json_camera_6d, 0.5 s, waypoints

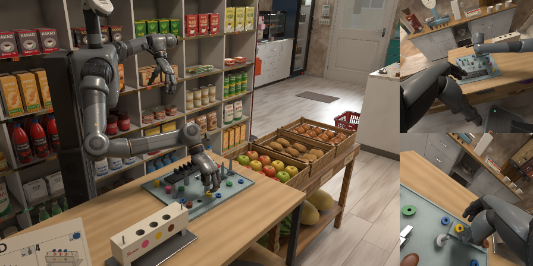R 38 205 1242, 0 92 40, 62 31 -72, 36, tips 17 20 124, 26 73 125, 6 73 125, -13 40 67. L -193 -217 1503, -34 92 20, -80 -40 44, 96, tips 17 13 122, 29 -106 123, 6 -107 125, -18 -107 121. Base. Camera 1616, 0 -92 -40
{"right": {"position": [0.038, 0.205, 1.242], "rotation": [0.782, -0.248, 0.572, 0.623, 0.311, -0.718], "gripper": 0.036, "thumb": [0.017, 0.020, 0.124], "index": [0.026, 0.073, 0.125], "middle": [0.006, 0.073, 0.125], "ring": [-0.013, 0.040, 0.067]}, "left": {"position": [-0.193, -0.217, 1.503], "rotation": [-0.489, 0.014, -0.872, -0.804, -0.395, 0.444], "gripper": 0.096, "thumb": [0.017, 0.013, 0.122], "index": [0.029, -0.106, 0.123], "middle": [0.006, -0.107, 0.125], "ring": [-0.018, -0.107, 0.121]}, "base": [0.000, 0.000, 0.000]}

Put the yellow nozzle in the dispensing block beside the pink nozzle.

{"right": {"position": [0.037, 0.233, 1.254], "rotation": [0.778, -0.253, 0.575, 0.629, 0.314, -0.711], "gripper": 0.029, "thumb": [0.017, 0.024, 0.124], "index": [0.025, 0.068, 0.125], "middle": [0.006, 0.069, 0.125], "ring": [-0.013, 0.040, 0.067]}, "left": {"position": [-0.193, -0.217, 1.503], "rotation": [-0.489, 0.014, -0.872, -0.804, -0.395, 0.444], "gripper": 0.096, "thumb": [0.017, 0.013, 0.122], "index": [0.029, -0.106, 0.123], "middle": [0.006, -0.107, 0.125], "ring": [-0.018, -0.107, 0.121]}, "base": [0.000, 0.000, 0.000]}
